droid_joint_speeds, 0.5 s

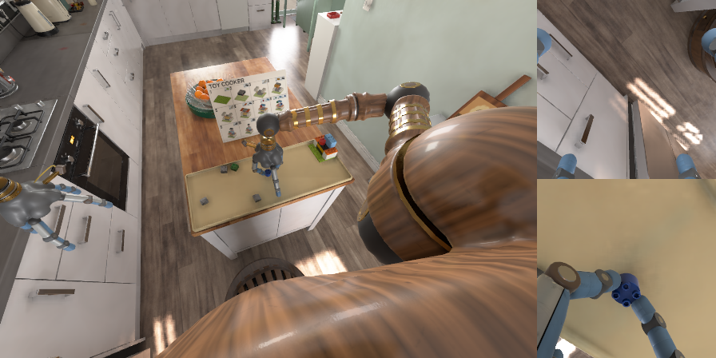R joints 57 82 -109 123 -108 78 -16, 536 -225 58, 0 0 -100, -7 -100 0, 25, tips 0 -22 178, 131 0 169, 0 22 179, -134 0 168. L joints 75 106 -112 110 99 -64 119, 579 504 162, 0 0 -100, 0 -100 0, 195, tips 0 110 179, 110 0 179, 0 -110 179, -110 0 179. Torso joints 436. Camera 99 -27 765, 48 -22 -85, -42 -91 0

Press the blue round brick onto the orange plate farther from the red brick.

[0.41, 0.17, 0.03, 0.01, 0.17, -0.07, -0.45, 0.95, 0.000, 0.000, 0.000, -0.019, 0.000, 0.011, 0.000, 0.000, 0.000, 0.006, 0.000, 0.004, 0.00, 0.00, 0.00, 0.00, 0.00, 0.00, 0.00, 0.00, 0.000, 0.000, 0.000, 0.000, 0.000, 0.000, 0.000, 0.000, 0.000, 0.000, 0.000, 0.000, -0.001]
